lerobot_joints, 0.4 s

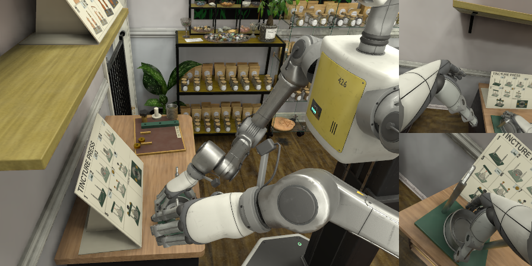R joints 20 13 -50 105 -4 -80 51, 559 -19 802, 1 3 -100, 99 13 1, 104, tips 8 -14 130, 25 115 134, 7 115 134, -11 113 131. L joints 14 89 -10 135 66 -44 89, 563 312 1163, 16 -65 -74, -97 -24 0, 104, tips 9 10 133, 25 -112 135, 6 -113 135, -11 -113 131. Torso joints 774. Base. Camera 611 691 1600, -14 -82 -56, -99 15 2
{"right_j1.pos": 20.4, "right_j2.pos": 13.5, "right_j3.pos": -49.5, "right_j4.pos": 104.7, "right_j5.pos": -3.7, "right_j6.pos": -80.4, "right_j7.pos": 51.4, "right_grip.pos": 100, "right_thumb_x.pos": 8.4, "right_thumb_y.pos": -13.6, "right_thumb_z.pos": 130.4, "right_index_x.pos": 24.9, "right_index_y.pos": 115.3, "right_index_z.pos": 133.5, "right_middle_x.pos": 7.0, "right_middle_y.pos": 115.4, "right_middle_z.pos": 133.9, "right_ring_x.pos": -11.1, "right_ring_y.pos": 113.5, "right_ring_z.pos": 130.7, "left_j1.pos": 13.8, "left_j2.pos": 88.7, "left_j3.pos": -9.8, "left_j4.pos": 135.0, "left_j5.pos": 66.1, "left_j6.pos": -44.1, "left_j7.pos": 88.5, "left_grip.pos": 100, "left_thumb_x.pos": 8.8, "left_thumb_y.pos": 10.0, "left_thumb_z.pos": 133.1, "left_index_x.pos": 24.9, "left_index_y.pos": -112.4, "left_index_z.pos": 134.9, "left_middle_x.pos": 6.5, "left_middle_y.pos": -112.6, "left_middle_z.pos": 135.3, "left_ring_x.pos": -11.4, "left_ring_y.pos": -113.2, "left_ring_z.pos": 131.3, "t1.pos": 774.3, "forward.pos": 0.0, "left.pos": 0.0, "turn_left.pos": 0.0}

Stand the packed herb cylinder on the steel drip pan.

{"right_j1.pos": 20.9, "right_j2.pos": 13.5, "right_j3.pos": -49.0, "right_j4.pos": 106.6, "right_j5.pos": -3.0, "right_j6.pos": -82.6, "right_j7.pos": 50.8, "right_grip.pos": 100, "right_thumb_x.pos": 8.4, "right_thumb_y.pos": -16.0, "right_thumb_z.pos": 130.0, "right_index_x.pos": 24.9, "right_index_y.pos": 119.1, "right_index_z.pos": 130.8, "right_middle_x.pos": 7.0, "right_middle_y.pos": 118.1, "right_middle_z.pos": 132.6, "right_ring_x.pos": -11.1, "right_ring_y.pos": 118.8, "right_ring_z.pos": 128.5, "left_j1.pos": 13.8, "left_j2.pos": 88.7, "left_j3.pos": -9.8, "left_j4.pos": 135.0, "left_j5.pos": 66.1, "left_j6.pos": -44.1, "left_j7.pos": 88.5, "left_grip.pos": 100, "left_thumb_x.pos": 8.8, "left_thumb_y.pos": 9.9, "left_thumb_z.pos": 133.1, "left_index_x.pos": 24.9, "left_index_y.pos": -112.5, "left_index_z.pos": 134.8, "left_middle_x.pos": 6.5, "left_middle_y.pos": -112.5, "left_middle_z.pos": 135.3, "left_ring_x.pos": -11.4, "left_ring_y.pos": -113.2, "left_ring_z.pos": 131.3, "t1.pos": 774.3, "forward.pos": 0.0, "left.pos": 0.0, "turn_left.pos": 0.0}
